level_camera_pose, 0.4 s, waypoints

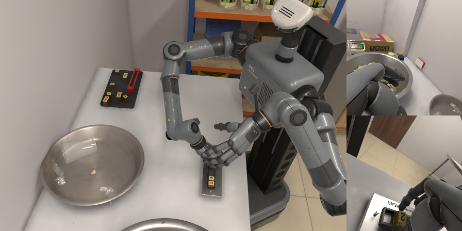R 176 1059 708, 4 100 -1, 92 -4 -40, 16, tips 17 24 124, 25 69 125, 6 43 70, -13 42 62. L 124 692 540, -72 62 30, 35 -6 94, 96, tips 17 13 122, 29 -106 123, 6 -107 125, -18 -107 121. Base. Camera 1109, 1 73 68, 100 -1 0
R544765427504600499592496460016t500500500i500500500m500500500r500500500 L531673385428562530535494594096t500500500i500500500m500500500r500500500 B500500500

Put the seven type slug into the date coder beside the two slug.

R543757428504600500593496463016i501500500m500500505r500499505
